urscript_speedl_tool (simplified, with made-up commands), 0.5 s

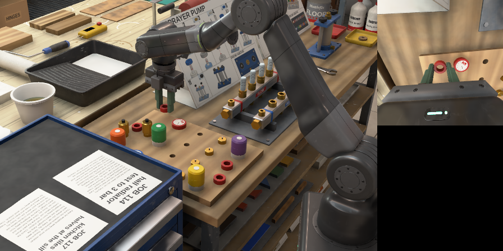R -67 785 1383, 0 100 0, 82 0 -58, 31. Base. Camera 846, 0 53 85, 100 0 0

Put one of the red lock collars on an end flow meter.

speedl(in_tool([0.160, 0.070, -0.102, 0.00, 0.00, 0.00]), a=5)
rq_move(207)
set_base([0.000, 0.000, 0.000])
